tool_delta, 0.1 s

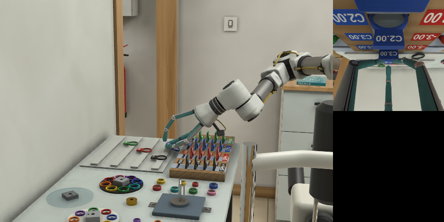R 5 501 1583, -76 63 16, -49 -39 -78, 20, tips 0 -19 199, 14 10 200, -11 6 198. Base. Camera 542, 0 24 97, 100 0 0

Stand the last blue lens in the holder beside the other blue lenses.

R504497492500500500485t500505499i495493498m500500500 B500500500
